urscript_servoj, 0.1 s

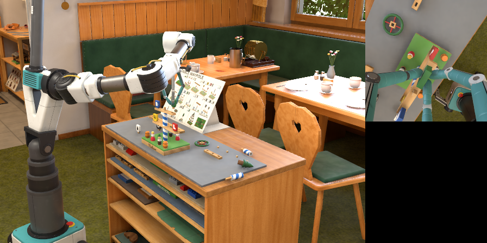R joints 131 70 -105 97 -78 104 38, 497 -374 1006, 1 0 -100, -98 20 -1, 10, tips 0 -13 200, 8 7 198, -8 7 198. Torso joints 242. Base. Camera -987 -1861 1628, 68 66 -32, 69 -72 0
servoj([2.2790, 1.2242, -1.8385, 1.6914, -1.3593, 1.8087, 0.6711])
rq_move(241)
set_thumb([0.000, -0.013, 0.200])
set_index([0.008, 0.007, 0.198])
set_middle([-0.008, 0.007, 0.198])
set_torso([0.242])
set_base([0.000, 0.000, 0.0000])

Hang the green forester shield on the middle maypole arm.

servoj([2.2743, 1.2517, -1.8382, 1.7307, -1.3645, 1.8113, 0.6866])
rq_move(244)
set_thumb([0.000, -0.009, 0.199])
set_index([0.009, 0.005, 0.199])
set_middle([-0.009, 0.006, 0.199])
set_base([0.000, 0.000, -0.0005])
